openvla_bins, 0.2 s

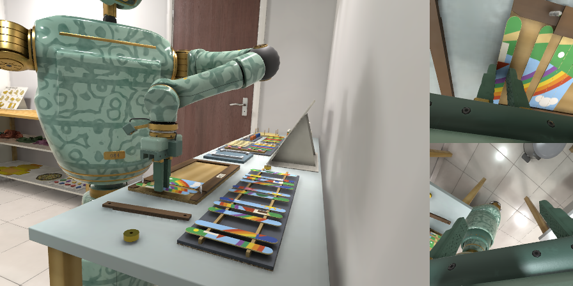R -415 -145 225, -5 99 16, -87 3 -48, 110. L -130 102 625, -5 99 16, 36 -13 92, 17. Base. Camera 240, 5 -99 -16

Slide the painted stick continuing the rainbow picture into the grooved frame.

128 128 128 128 128 128 255 128 135 129 127 128 128 28 128 128 128
